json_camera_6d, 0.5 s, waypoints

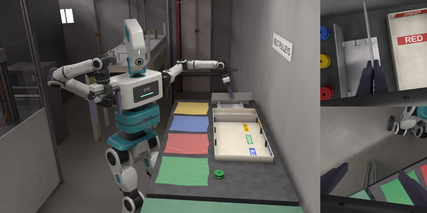R -251 45 1394, 5 93 36, 72 -28 64, 128. L 535 -73 2182, 35 89 29, -15 36 -92, 4. Base. Camera 844, -5 -93 -36
{"right": {"position": [-0.251, 0.045, 1.394], "rotation": [-0.696, -0.223, 0.682, 0.716, -0.282, 0.639], "gripper": 0.128}, "left": {"position": [0.535, -0.073, 2.182], "rotation": [0.924, -0.282, -0.258, -0.146, 0.361, -0.921], "gripper": 0.004}, "base": [0.000, 0.000, 0.000]}

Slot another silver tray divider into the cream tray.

{"right": {"position": [-0.252, 0.045, 1.394], "rotation": [-0.696, -0.223, 0.682, 0.716, -0.283, 0.638], "gripper": 0.128}, "left": {"position": [0.514, -0.007, 2.005], "rotation": [0.924, -0.281, -0.259, -0.149, 0.360, -0.921], "gripper": 0.000}, "base": [0.000, 0.000, 0.000]}
